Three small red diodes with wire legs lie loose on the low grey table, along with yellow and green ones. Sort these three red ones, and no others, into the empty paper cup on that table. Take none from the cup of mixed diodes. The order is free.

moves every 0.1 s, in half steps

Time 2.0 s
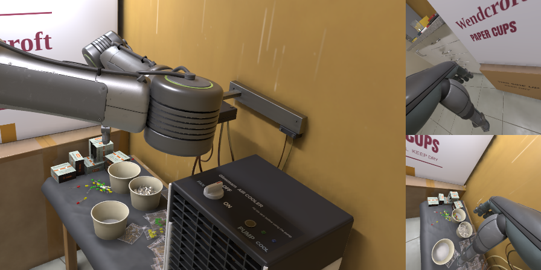C527 R458628497500600500512500599114t518487647i525624648m505625649r485625645l467623622e500570398 L238628523500600500488500401114t518513647i525376648m505375649r485375645l467377622e168604452

R499498497 L499498497
Rm500498500
Ri497500500m500477498r500488501l500497501
Ri495500500m500448482r500451492l502474508
Ri494500499m502437454r502431465l507437495
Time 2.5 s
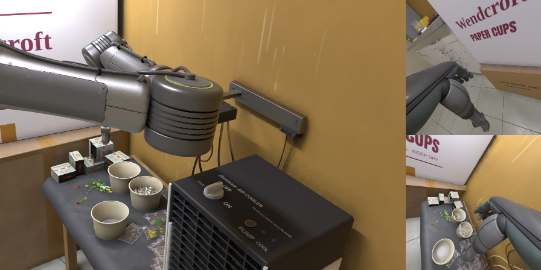C527 R458628497500600500512500599105t518487647i522624648m504596645r485604645l467614626e500570398 L238628523500600500488500401114t518513647i525376648m505375649r485375645l467377622e167604451

Rm503455450r503442437l509429461
Ri498502499m502482465r503474446l506456446
Rl501489459
Rm500499493l500501485
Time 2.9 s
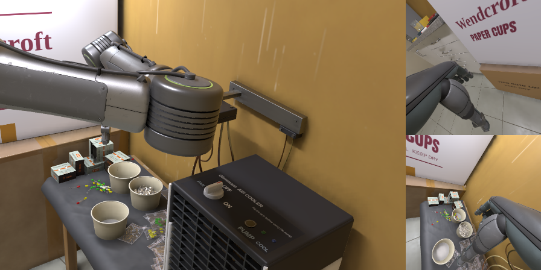C527 R458628497500600500512500599081t518487647i518620649m507552594r488547581l474545578e500570398 L238628523500600500488500401114t518513647i525376648m505375649r485375645l467377622e167604451

Ri499500500m500500495r500501498l501501494
R497506503t500503501i500496500l501501496
R491520507t500507501i500493500r500500499
R483538514502500501500t500510501i500491500 L500500500
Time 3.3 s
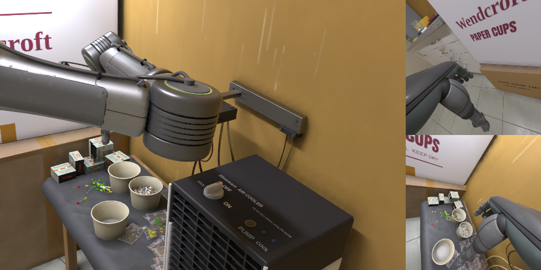C527 R457629498500600500512500599075t518490648i518616649m507552589r488548579l475547571e500574398 L238628523500600500488500401114t518513647i525376648m505375649r485375645l467377622e167604451

R473552521t500511500i500491500
R468560528504502502500t500510500i500490500
R461564535503502503500t500510500i500489498
R457564545503502503500t500510500i500489492
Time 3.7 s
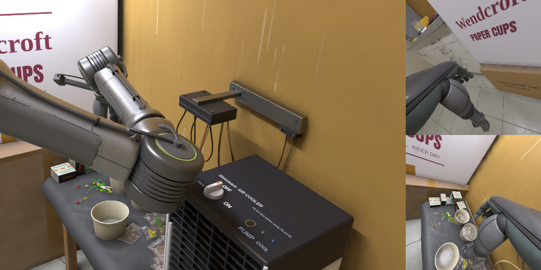C527 R453638502499600501513499599055t518504648i518602649m507552589r488548578l475547571e493601402 L238628523500600500488500401114t518513647i525376648m505375649r485375645l467377622e168604452

R453566554505502504500t500510495i500490486
R447568562504500506500t500510488i501491483
R444568569504500506500t500509484i501492489
R440568579501500507500t501507486i502491495
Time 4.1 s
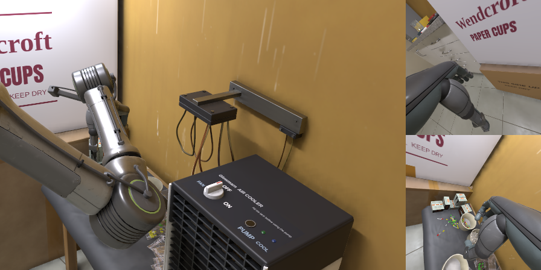C527 R446648510496600503513498599036t519517640i519589632m507552589r488548578l475547571e477628411 L238628523500600500488500401114t518513647i525376648m505375649r485375645l467377622e168604452

R436568583499500506500t501507491i501490499
R432566588498498506500t501509496i501490500
R430564587t501510498i501495500
R434558578498498504500i501495500
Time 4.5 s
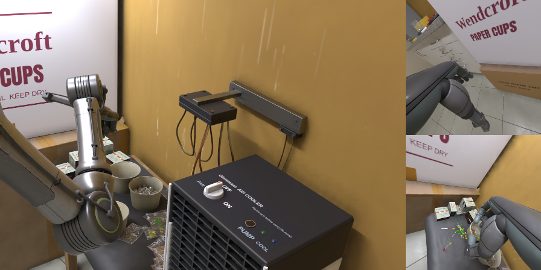C527 R435660525492600502513499599018t520529628i521577630m507552588r488548578l475547571e455647425 L238629523500600500488500401114t518513647i525376648m505375649r485375645l467377622e168604452

R441552566t501506500i501495500
R453542549t500507500i500496500
R465530535500500500500t500499500i500497499
R479518519t500505497i501491496m500500497r500501497l500500497
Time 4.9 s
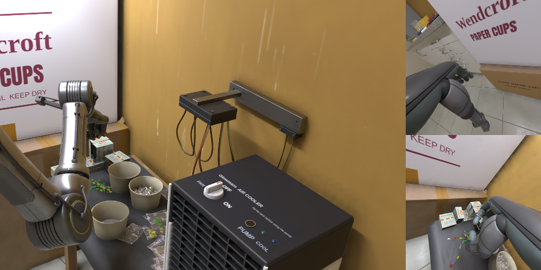C527 R427667534491600501512500599009t520536628i521573630m507552588r488548578l475547571e440654434 L238629523500600500488500401114t518513647i525376648m505375649r485375645l467377622e168604452

Rt500499500i500499500m501500500r500501500l500499500
Rt500503501i499502501m500500501r500500501l500500501
Rt501500500i500501500m500500501l500500501
Rt501507497i501494497m500500497r500500498l501501498
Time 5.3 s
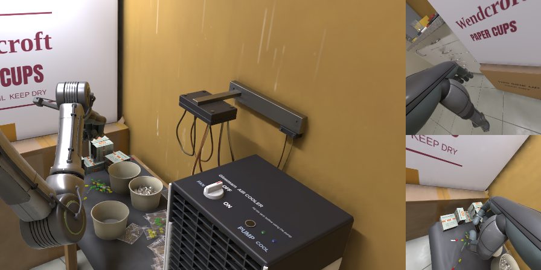C527 R425669535491600501512500599006t521537628i521571629m508552588r488548578l474546571e438655435 L238629523500600500488500401114t518513647i525376648m505375649r485375645l467377622e168604451

Rt500501500i500501500m500500501r500500501l501500500
Ri499504502m500500501r500500501
hold
R503498497
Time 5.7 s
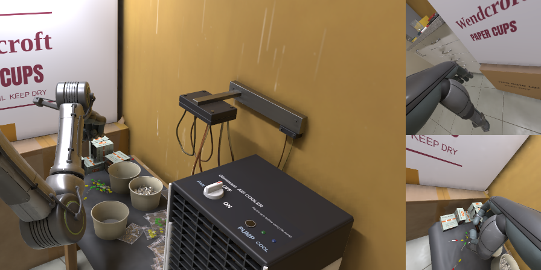C527 R425669535491600501512500599005t521539627i521572629m508552588r488548579l475546571e438655435 L238629523500600500488500401114t518513647i525376648m505375649r485375645l467377622e168604451

hold
hold
hold
R501498498
R501502498 L501502498
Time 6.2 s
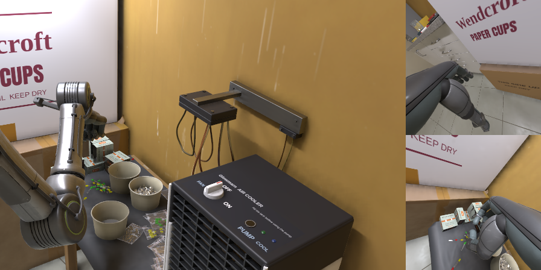C527 R426668535491600501512500599006t521539628i521573630m508552588r488548579l475546571e438655434 L238629523500600500488500401114t518513647i525376648m505375649r485375645l467377622e168604452

R501512498e499516502 L501512498e502518501
R501530498e499532502 L501530498e502534501
R500548500e497548501 L501548498e503552499
R500564500e494558498 L501562498e506570496
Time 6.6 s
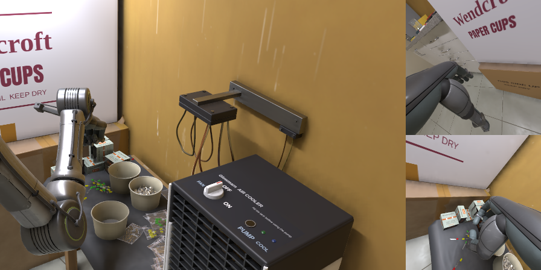C527 R426674535491600501512500599006t521539628i521573630m508552588r488548579l475546571e438658434 L238634523500600500488500401114t518513647i525376648m505375649r485375645l467377622e168608451

R500566500e494560498 L501566498e506574496
R501562498e496560498 L501562498e505568498
R501556498e500558500 L501556498e502560501
R501556498e500558500 L501554498e501560503
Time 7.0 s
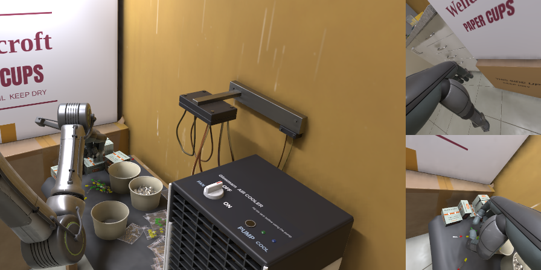C527 R426684535491600501512500599006t521539628i521573630m508552588r488548579l475546571e437668434 L238644523500600500488500401114t518513647i525376648m505375649r485375645l467377622e168619451

R501556498e499558502 L501554498e501558503
R501556498e499558502 L501554498e501560503
R501556498e499558502 L501554498e501560503
R501550498e503556503 L500550500e498552504
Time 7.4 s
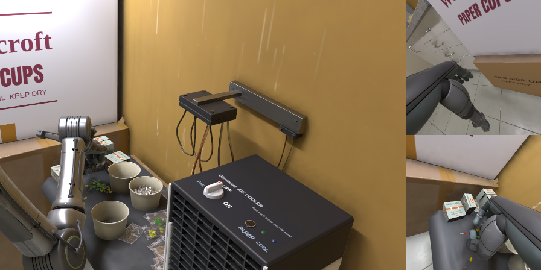C527 R426693535491600501512500599006t521539628i521573630m508552588r488548579l475546571e437677434 L238653523500600500488500401114t518513647i525376648m505375649r485375645l467377622e168628451

R500538500e506548507 L500536500e495538507
L500520500
hold
hold
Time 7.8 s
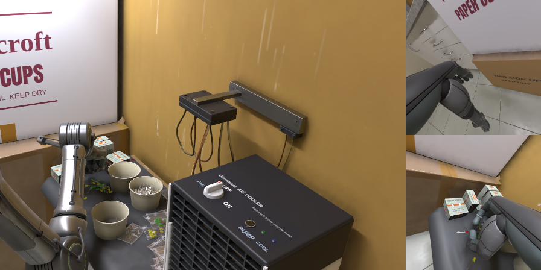C527 R426697535492600501512500599006t521539628i521573630m508552588r488548579l475546571e438683435 L238657523500600500488500401114t518513647i525376648m505375649r485375645l467377622e168632452

R501500498
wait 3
R499502497
R497506497
R495510496
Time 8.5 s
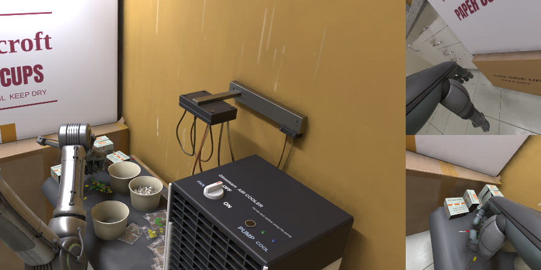C527 R425697535491600501512500599006t521539628i521573630m508552588r488548579l475546571e438683434 L238657523500600500488500401114t518513647i525376648m505375649r485375645l467377622e168633452

R495514496
R495514496
R496514494
R496514494
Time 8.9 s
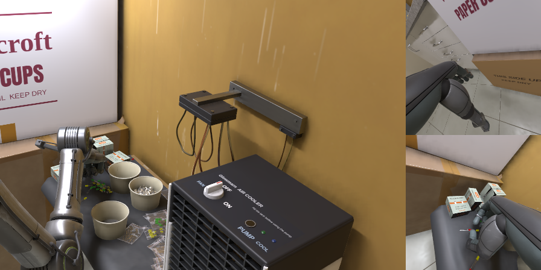C527 R425700534492600501512500599006t521539628i521573630m508552588r488548579l475546571e436684433 L238657523500600500488500401114t518513647i525376648m505375649r485375645l467377622e168633452

R497514497
R497514497
R499514497
R499514497
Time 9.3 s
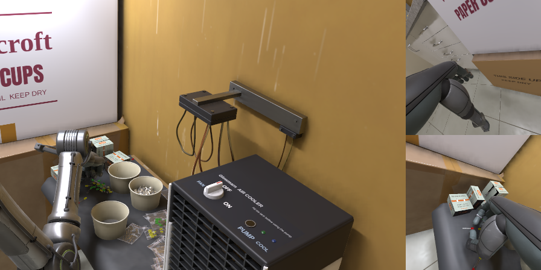C527 R424702534491600501512500599006t521539628i521573630m508552588r488548579l475546571e434685432 L238657523500600500488500401114t518513647i525376648m505375649r485375645l467377622e168633452

R501512498
R500510500
R500508500
R501506498
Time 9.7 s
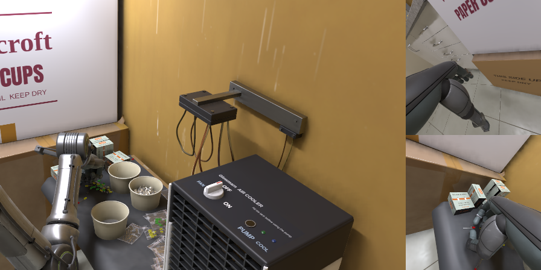C527 R424704534491600501512500599006t521539628i521573630m508552588r488548579l475546571e433686431 L238657523500600500488500401114t518513647i525376648m505375649r485375645l467377622e168633452

R501504498
R501504498
R501506498
R501508498 L501498498
R501498498
R501498498t500500501
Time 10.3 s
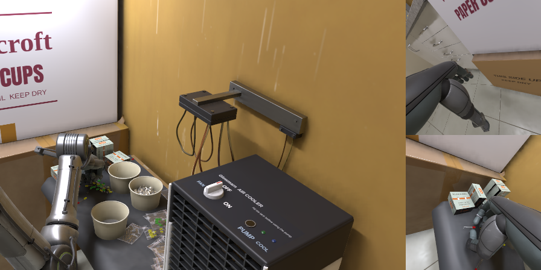C527 R424704534491600501512500599006t521539628i521573629m508552588r488548579l475546571e433686431 L238657523500600500488500401114t518513647i525376648m505375649r485375645l467377622e168633452

hold
hold
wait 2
Rt500503500i501496500
Rt500505500i501495500
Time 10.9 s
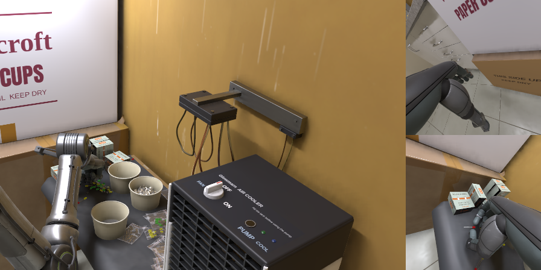C527 R424704534491600501512500599003t521540628i522571630m508552588r488548579l475546571e433686431 L238657523500600500488500401114t518513647i525376648m505375649r485375645l467377622e168633452

Ri501495500
R501502498t500503500i500495500
Rt500503500i500495500
Rt500503500i500495500
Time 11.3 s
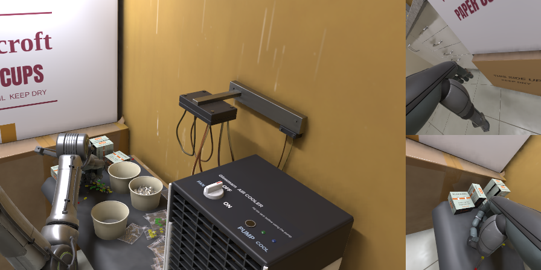C527 R424704534492600501512500599000t521545628i522565630m508552588r488548579l475546571e433686431 L238657523500600500488500401114t518513647i525376648m505375649r485375645l467377622e168633452

R500500500t500504500i501496500
Rt500499500i500499500
Rt500501498i500498498m500500499r500500499l500500499
R501502498t500503498i500497498m500500496r500500496l500500497
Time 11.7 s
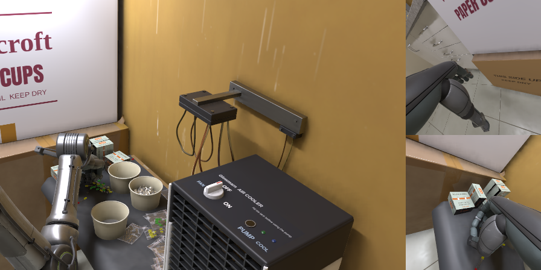C527 R424704534491600501512500599000t521545627i522563629m508552587r488548578l475546570e433686431 L238657523500600500488500401114t518513647i525376648m505375649r485375645l467377622e168633452

Rl501500497
Rm500500496r500500496l501501497
Rt501503499m500500496r500500497l501501497
Rm500500496r500500497l500500497
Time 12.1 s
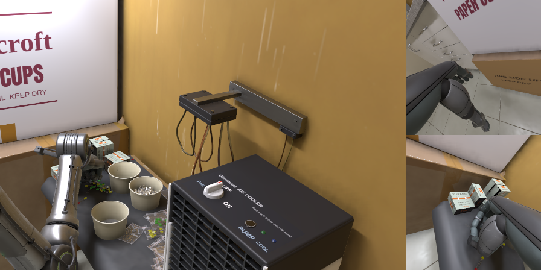C527 R424704534491600501512500599000t521546627i522563629m508552582r488548573l475547566e433686431 L238657523500600500488500401114t518513647i525376648m505375649r485375645l467377622e168633452

Rm500500496r500501497l500500497
hold
Rm500501497r500501497l500501498
R501496498
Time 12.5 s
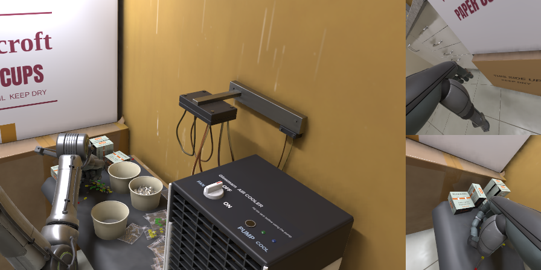C527 R424704534491600501512500599000t521546627i522563629m508552578r489549570l475548563e433686431 L238657523500600500488500401114t518513647i525376648m505375649r485375645l467377622e168633452

R501492498
R505482493501498498500r499502499l500501499
R510468487503494493500
R520456474507490488500
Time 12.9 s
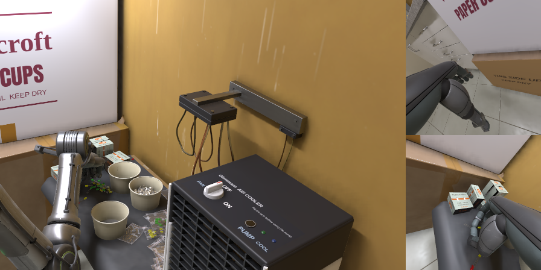C527 R425701533493600502511499599000t521546628i522563630m508553577r488550569l474549562e435685431 L238657523500600500488500401114t518513647i525376648m505375649r485375645l467377622e168633452

R527450462510486482500
R536448448512480477500
R545446437514476473500
R551446428516472468500
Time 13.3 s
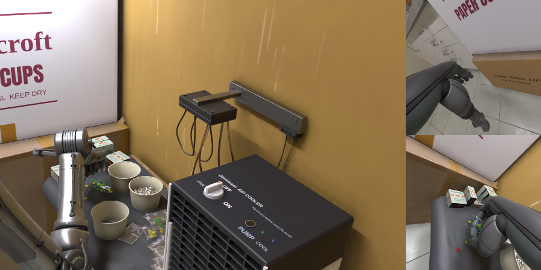C527 R431693525506599509500491600000t521546628i522563630m508553577r488551568l474549562e443683424 L238657523500600500488500401114t518513647i525376648m505375649r485375645l467377622e168633452

R556450422515472465500
R557454418516470463500
R558458416516470463500
R558464416518470464500
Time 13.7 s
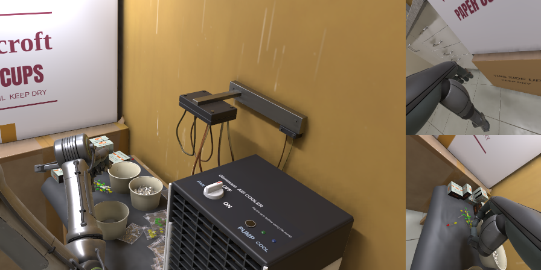C527 R441685513523595520481484597000t521546628i522563630m508553577r488551568l474549562e457675407 L238657523500600500488500401114t518513647i525376648m505375649r485375645l467377622e168633452

R558468416518470462500
R558474416518470462500
R558482416517470461500
R554490421515472465500
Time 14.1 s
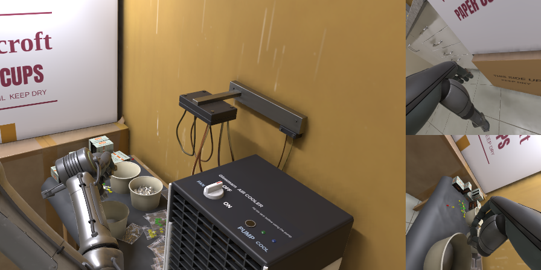C527 R451681500538586534462481591000t521546628i522563630m508553577r488551568l474549562e472659385 L238657523500600500488500401114t518513647i525376648m505375649r485375645l467377622e168633452

R549500427513474469500
R540512437512478472500
R533526449510482478500
R525532463507486483500
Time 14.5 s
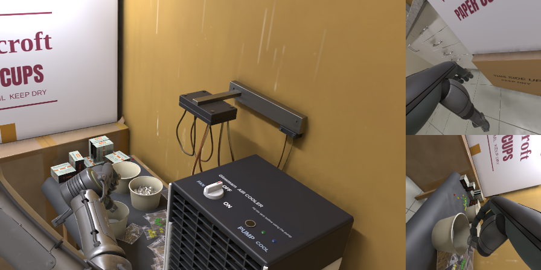C527 R458683491545578544449482584000t521546628i522563630m508553577r488551568l474549562e477643369 L238657523500600500488500401114t518513647i525376648m505375649r485375645l467377622e168633452

R516530479
R507524488502496494500
hold
hold
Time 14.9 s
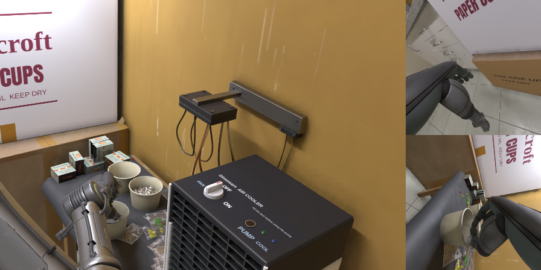C527 R459686490546576546446483582000t521546628i522563630m508553577r488551568l474549562e475643364 L238657523500600500488500401114t518513647i525376648m505375649r485375645l467377622e168633452

hold
hold
R500498500t500502499
R500496500t500501500i500499500
R500492500t500499500i500501500
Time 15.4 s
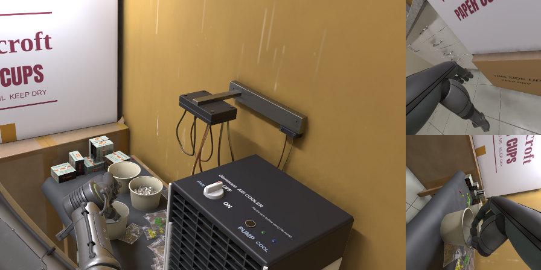C527 R459687490546576546446483582000t521546628i522563630m508553577r488551568l474549562e474644364 L238657523500600500488500401114t518513647i525376648m505375649r485375645l467377622e168633452

hold
R501492498t500498500i500502500
Rt500496500i499506500m500500502r500499502l500499502
Rt500493500i499508500m500501505r500501504l500500504
